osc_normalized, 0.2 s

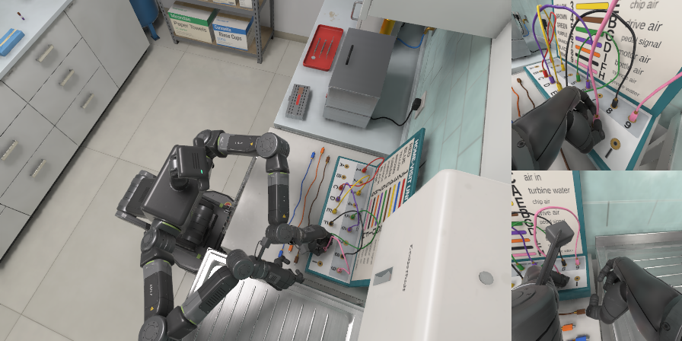R 582 -131 139, 27 53 -80, 91 -42 3, 15, tips 17 26 106, 18 68 107, 7 43 74, -10 40 66, -21 39 60. L 674 -26 79, 56 -27 -78, -48 -88 -4, 2, tips 17 -34 106, 18 -57 108, 6 -45 63, -10 -44 55, -22 -42 51. Base. Camera 584 -291 1222, -21 38 -90, 93 35 -7

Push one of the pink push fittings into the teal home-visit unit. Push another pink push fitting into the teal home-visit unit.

[-0.003, 0.000, 0.002, 0.000, 0.000, 0.000, 0.69, 0.000, 0.000, 0.000, 0.000, 0.000, 0.000, 0.000, 0.000, 0.000, 0.000, 0.000, 0.000, 0.000, 0.000, 0.000, -0.006, 0.004, -0.018, 0.000, 0.000, 0.000, 1.00, 0.002, -0.013, -0.006, 0.005, 0.006, -0.006, 0.000, 0.000, 0.000, 0.000, 0.000, 0.000, 0.000, 0.000, 0.000, 0.000, 0.000, 0.000]
